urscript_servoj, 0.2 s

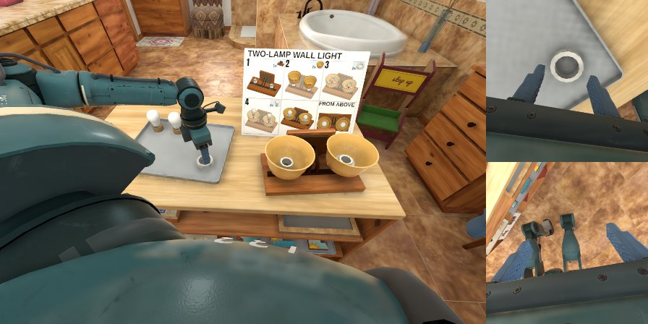R joints 110 52 -85 124 -68 100 -105, 340 -181 284, 0 0 -100, 0 -100 0, 110. L joints 73 86 -91 113 82 -74 3, 357 417 56, 1 0 -100, -44 -90 0, 63. Torso joints 346. Base. Head 38 49. Camera 91 48 511, 52 40 -75, 61 -79 0
servoj([1.9169, 0.9024, -1.4822, 2.1649, -1.1868, 1.7418, -1.8354]) # right
rq_move(0) # right
servoj([1.2763, 1.4927, -1.5847, 1.9685, 1.4238, -1.2900, 0.0446]) # left
rq_move(108) # left
set_torso([0.346])
set_base([0.000, 0.000, 0.0000])
set_head([0.6560, 0.8536])

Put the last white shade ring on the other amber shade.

servoj([1.2601, 1.4865, -1.5933, 1.9616, 1.4107, -1.2657, 0.0521]) # left
set_base([0.000, 0.000, 0.0001])
